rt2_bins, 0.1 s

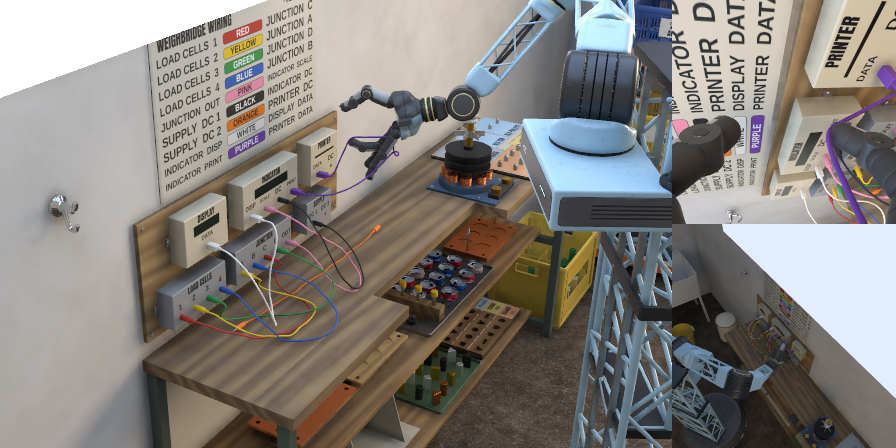R 519 -494 1174, 97 -9 -24, -24 1 -97, 71, tips 0 -46 172, 30 124 157, 0 48 175, -30 131 150. Base. Camera 536 1766 2041, 1 -89 -45, -100 -1 1

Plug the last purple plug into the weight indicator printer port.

0 128 128 131 126 119 128 161 128 128 128 128 128 128 128 126 127 128 128 128 128 128 128
